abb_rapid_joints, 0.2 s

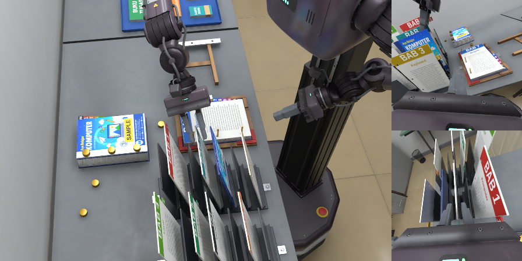R joints 65 46 -87 112 -41 -6 -93, 433 12 232, 13 66 -74, 85 -46 -26, 22. L joints -55 44 -51 130 37 2 150, 183 55 173, 75 -43 -51, -63 -69 -36, 0. Torso joints 878. Base. Camera 852 582 1252, -34 -47 -82, -81 58 0
T_ROB_R: MoveAbsJ [65.0,46.4,-87.1,111.7,-41.2,-6.0,-92.8], vmax, fine, tool0;
T_ROB_R: g_MoveTo 21.6;
T_ROB_L: MoveAbsJ [-55.3,44.2,-51.2,130.3,37.3,1.6,149.6], vmax, fine, tool0;
T_ROB_L: g_MoveTo 0.0;
Set_torso [877.7];
Set_base [0.0,0.0,0.0];

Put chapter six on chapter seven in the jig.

T_ROB_R: MoveAbsJ [64.8,46.4,-87.2,111.5,-40.9,-5.9,-93.1], vmax, fine, tool0;
T_ROB_L: MoveAbsJ [-55.2,44.2,-51.1,130.3,37.3,1.6,149.7], vmax, fine, tool0;
Set_base [-0.1,0.0,0.0];
